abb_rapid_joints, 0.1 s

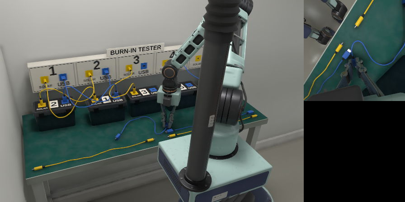R joints 41 48 42 124 -67 34 -89, 421 -34 25, 2 -2 -100, 62 79 -1, 11. Torso joints 340. Camera -530 473 795, 78 -35 -52, -39 -92 4
MoveAbsJ [40.6,47.8,42.2,124.5,-67.0,33.9,-89.2], vmax, fine, tool0;
g_MoveTo 10.7;
Set_torso [339.9];

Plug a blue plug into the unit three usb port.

MoveAbsJ [40.3,49.4,42.6,121.4,-65.5,35.6,-91.3], vmax, fine, tool0;
g_MoveTo 0.0;
